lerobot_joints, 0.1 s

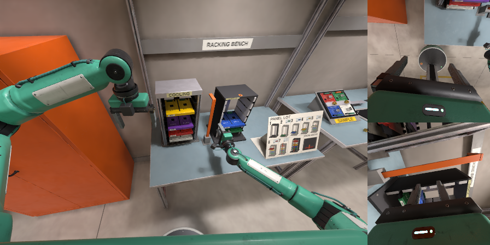R joints 22 43 -48 102 -52 -36 8, 683 -244 969, 99 13 0, 0 0 100, 42. L joints 94 42 -74 118 102 -105 78, 475 159 1211, 0 0 -100, 0 -100 0, 110. Torso joints 733. Base. Camera 138 -3 1529, 73 -2 -68, -3 -100 0
{"right_j1.pos": 21.7, "right_j2.pos": 42.7, "right_j3.pos": -48.5, "right_j4.pos": 102.0, "right_j5.pos": -52.1, "right_j6.pos": -36.0, "right_j7.pos": 7.7, "right_grip.pos": 38, "left_j1.pos": 93.9, "left_j2.pos": 42.0, "left_j3.pos": -73.6, "left_j4.pos": 118.2, "left_j5.pos": 101.8, "left_j6.pos": -105.3, "left_j7.pos": 78.2, "left_grip.pos": 100, "t1.pos": 732.6, "forward.pos": 0.0, "left.pos": 0.0, "turn_left.pos": 0.0}

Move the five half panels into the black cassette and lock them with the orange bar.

{"right_j1.pos": 24.4, "right_j2.pos": 39.2, "right_j3.pos": -51.6, "right_j4.pos": 105.2, "right_j5.pos": -47.4, "right_j6.pos": -41.4, "right_j7.pos": 0.3, "right_grip.pos": 38, "left_j1.pos": 93.8, "left_j2.pos": 42.1, "left_j3.pos": -73.6, "left_j4.pos": 118.2, "left_j5.pos": 101.7, "left_j6.pos": -105.2, "left_j7.pos": 78.2, "left_grip.pos": 100, "t1.pos": 733.7, "forward.pos": -0.1, "left.pos": 0.0, "turn_left.pos": 0.0}
